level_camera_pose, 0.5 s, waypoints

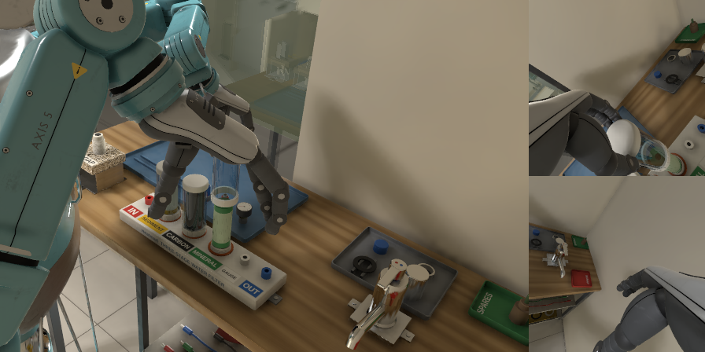R -20 305 404, 0 100 0, 100 0 2, 96, tips 15 -12 123, 21 106 124, 4 106 125. L -24 476 852, -1 100 -1, -74 -2 -67, 49, tips 15 -13 124, 24 -77 125, 6 -77 125. Base. Camera 771, 5 53 84, 99 -10 0
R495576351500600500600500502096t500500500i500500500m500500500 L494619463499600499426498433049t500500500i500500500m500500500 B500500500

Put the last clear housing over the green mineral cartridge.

L494636463498600498426497433034t503463490i498520495m500518495
